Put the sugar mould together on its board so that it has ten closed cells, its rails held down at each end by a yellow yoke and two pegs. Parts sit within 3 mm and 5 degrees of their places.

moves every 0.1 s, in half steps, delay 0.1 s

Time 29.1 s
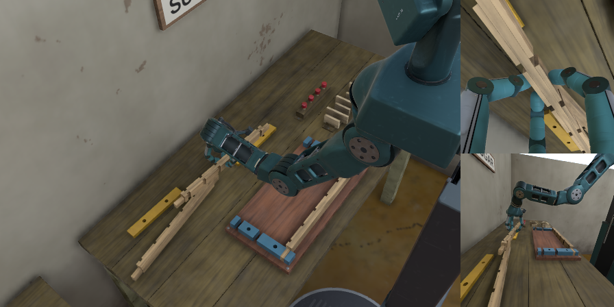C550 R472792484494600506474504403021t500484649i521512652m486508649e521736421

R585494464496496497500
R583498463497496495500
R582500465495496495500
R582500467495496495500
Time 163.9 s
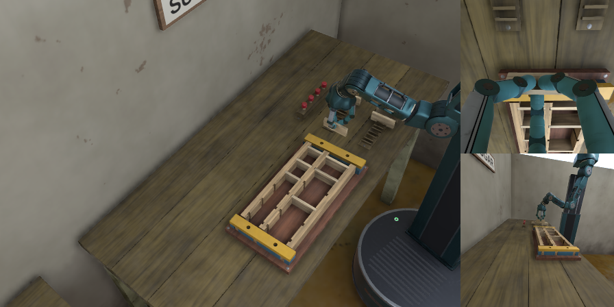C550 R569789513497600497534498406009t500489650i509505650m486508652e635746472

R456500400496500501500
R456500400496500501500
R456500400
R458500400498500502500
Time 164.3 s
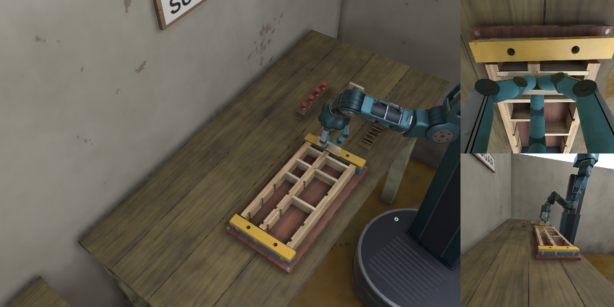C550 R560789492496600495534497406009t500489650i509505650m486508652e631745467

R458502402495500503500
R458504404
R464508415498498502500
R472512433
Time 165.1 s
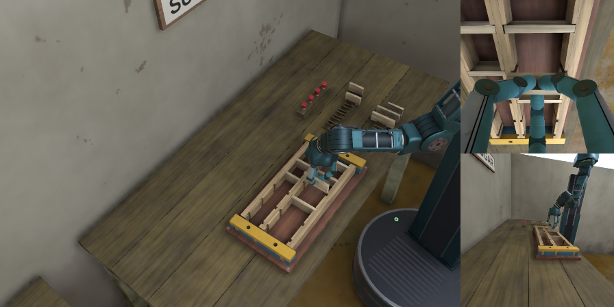C550 R546792460494600493534496406009t500489650i509505650m486508652e621741457

hold
hold
hold
R502502500
R502504500
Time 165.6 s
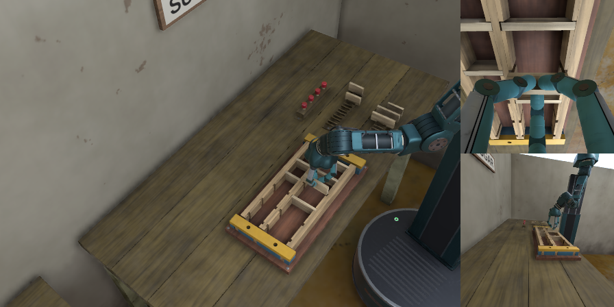C550 R546793459494600493534495406009t500489650i509505650m486508652e620741456

R502506500
R500508500
R500512500
R500512500
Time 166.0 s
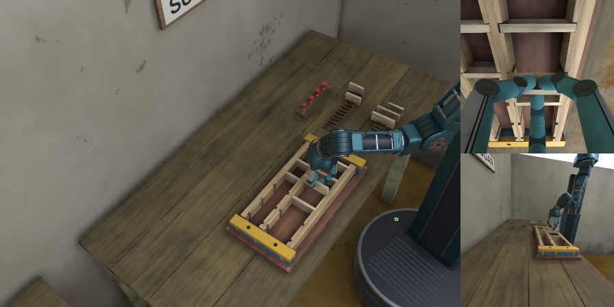C550 R546794459494600493534495406009t500489650i509505650m486508652e621741456

hold
R500502500
hold
hold
R500514500500500502500
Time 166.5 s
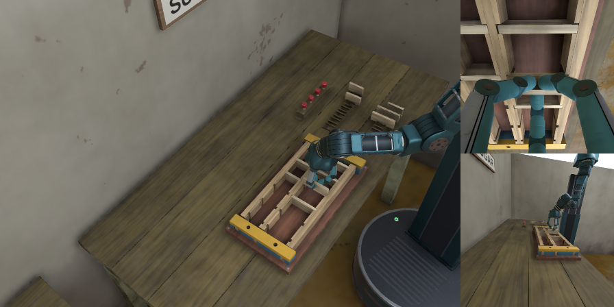C550 R546796459494600493534495406009t500489650i509505650m486508652e621741456

R500526500
R502530500
R500526500
R500520500
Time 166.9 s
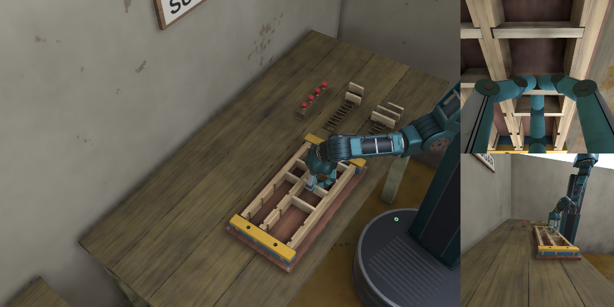C550 R546801459493599493534495406009t500489650i509505650m486508652e621741457

R500514500
R500508500
hold
hold
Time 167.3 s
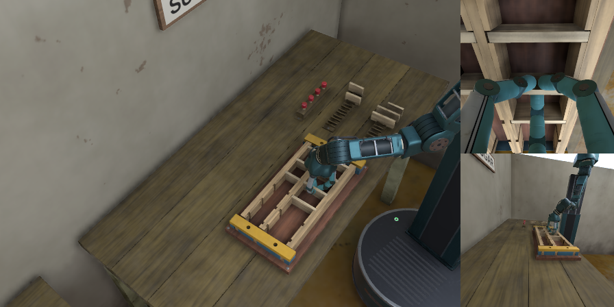C550 R546804459493599493534495406009t500489650i509505650m486508652e621741457

hold
Rt500502499i496498498m509495495
R500498500t500497501i502501500m503498498
Rt500491502i508505502m497502500
Rt500489502i510506502m495503500
Rt500490502i510506503m495503501
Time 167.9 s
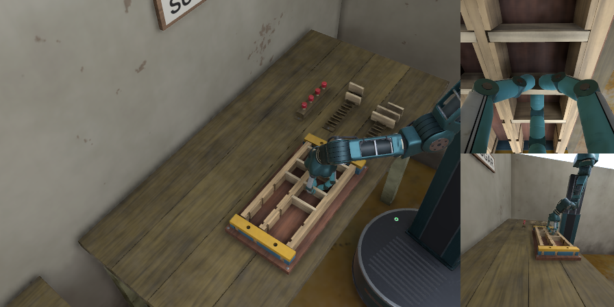C550 R546803459493599493534495406014t500486651i511507650m485509652e621741457

Rt500495501i505503502
Rt500499500
hold
R502498500i499500500
R502494500
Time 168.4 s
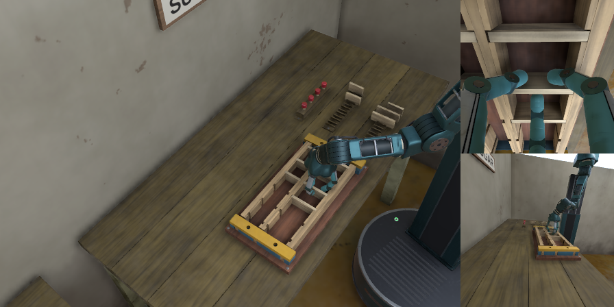C550 R546803459493599493534495406030t500477652i520512653m480511653e621741457

R500486500
R500476500
R500470500
R500472500
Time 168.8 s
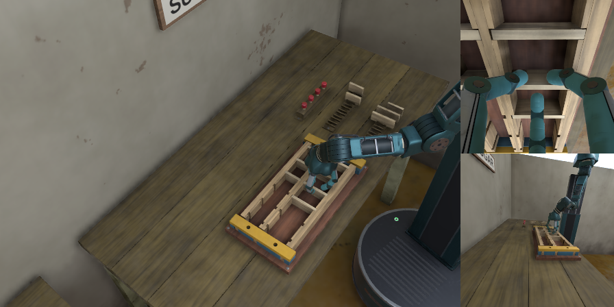C550 R546800459493599493534495406029t500477652i520511653m480511653e622741457

R500480500
hold
hold
R500500500
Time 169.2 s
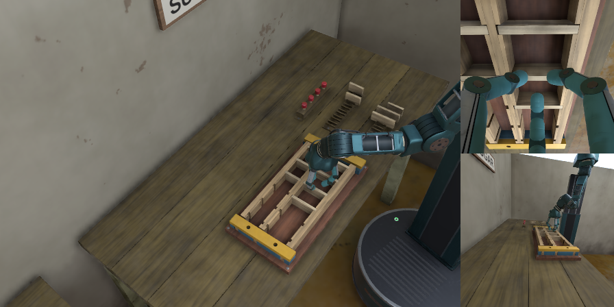C550 R546796459493599493534495406029t500477652i520511653m480511653e621741457

hold
B501500498
B504500492
B509500482
B514500471
B518499462
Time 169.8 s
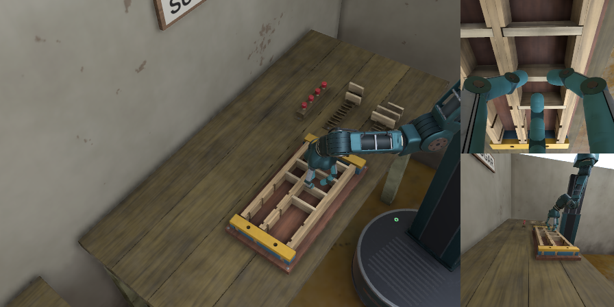C550 R545796461493599493532495405029t500477652i520511653m480511653e620741457

B522499454
R498502502 B527499447
R500500502 B530498441
R500500502 B533498433
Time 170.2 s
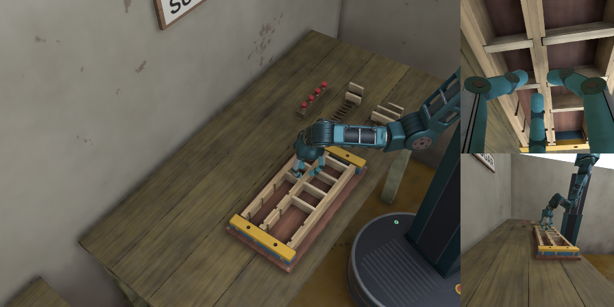C550 R536796473492599494519495402029t500477652i520511653m480511653e610741459

B535498429
B538497425
B539497420
B540497419
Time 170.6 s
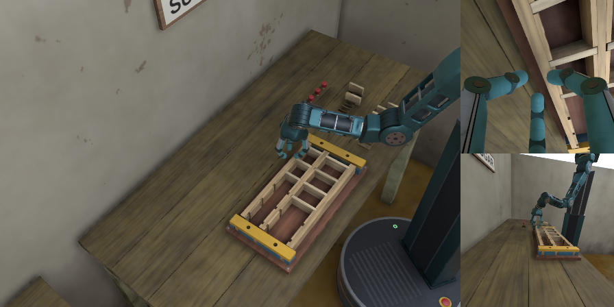C550 R526796495491599496498495400029t500477652i520511653m480511653e596741465

R500500502 B541497419
B541497418
B540497419
B539497422
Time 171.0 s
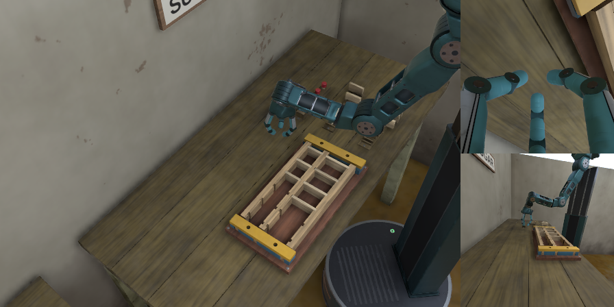C550 R521796522490599498474495404029t500477652i520511653m480511653e581741476

B537497425
B535497430
B532498436
B529498444
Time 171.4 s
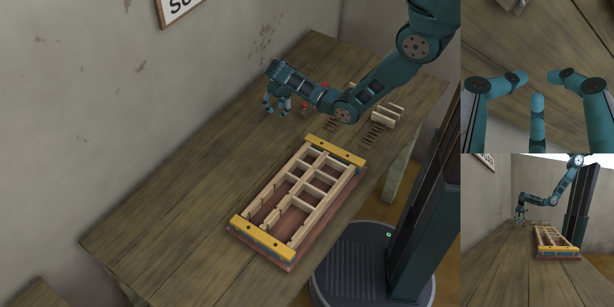C550 R522796547490599500453495412029t500477652i520511653m480511653e570741489

R500500498502500500500 B526498449
B522498457
B517499466
B512499475
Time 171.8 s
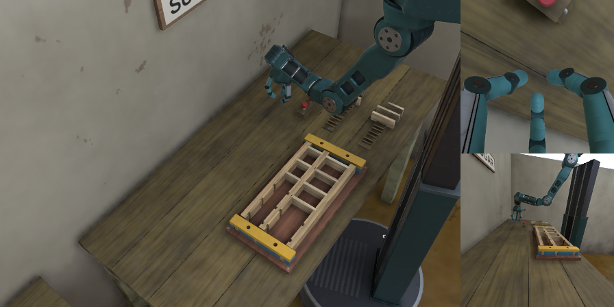C550 R525796564490599502439496421029t500477652i520511653m480511653e564742499

B508499483
R500498498
hold
hold
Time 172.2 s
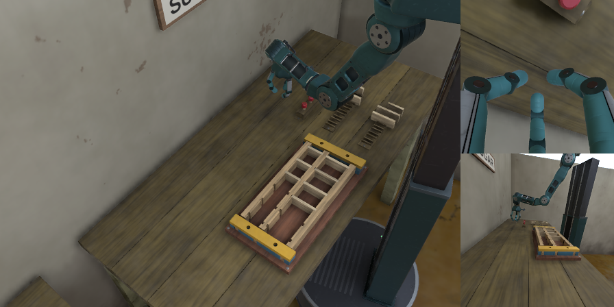C550 R527796570490599503435496424029t500477652i520511653m480511653e562741503

hold
hold
hold
R510500502500504500500 B500500500
